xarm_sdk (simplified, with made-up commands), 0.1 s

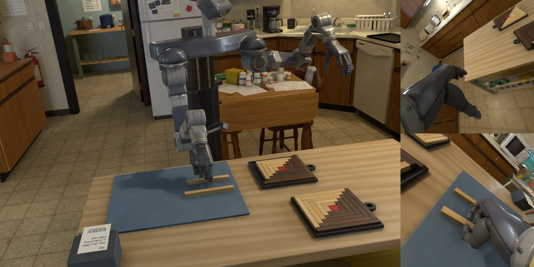R 522 -274 17, 1 4 -100, 95 -32 0, 4, tips 18 33 106, 18 60 108, 7 43 68, -10 40 61, -21 40 55. L 393 432 284, 0 0 -100, -100 0 0, 96, tips 15 12 123, 21 -106 124, 4 -106 125, -13 -107 122, -28 -104 102. Base. Camera 1614 -761 696, -85 36 -38, 42 90 -8
right.set_servo_cartesian([521.9, -274.4, 17.0, -180.0, -2.4, 71.2])
right.set_gripper_position(34)
right.move_thumb(17.6, 32.8, 106.2)
right.move_index(18.1, 59.6, 107.8)
right.move_middle(6.8, 43.5, 68.3)
right.move_ring(-9.7, 40.4, 60.8)
right.move_little(-21.0, 40.1, 55.1)
left.set_servo_cartesian([392.6, 432.4, 284.0, 179.8, -0.1, -90.0])
left.set_gripper_position(850)
left.move_thumb(15.1, 12.0, 123.1)
left.move_index(21.1, -105.7, 124.2)
left.move_middle(4.0, -106.2, 125.3)
left.move_ring(-12.5, -106.9, 121.5)
left.move_little(-28.1, -104.4, 102.2)
base.move(0.0, 0.0, 0.0)

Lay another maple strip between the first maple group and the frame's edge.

right.set_servo_cartesian([521.9, -274.0, 24.6, -180.0, -2.4, 71.3])
right.set_gripper_position(3)
right.move_thumb(17.6, 35.9, 105.0)
right.move_index(18.2, 56.3, 106.3)
right.move_middle(6.8, 44.5, 66.3)
right.move_ring(-9.7, 41.4, 58.8)
right.move_little(-21.0, 41.1, 53.1)
left.set_servo_cartesian([392.6, 432.2, 284.0, 179.8, -0.2, -90.0])
base.move(0.0, 0.1, 0.0)
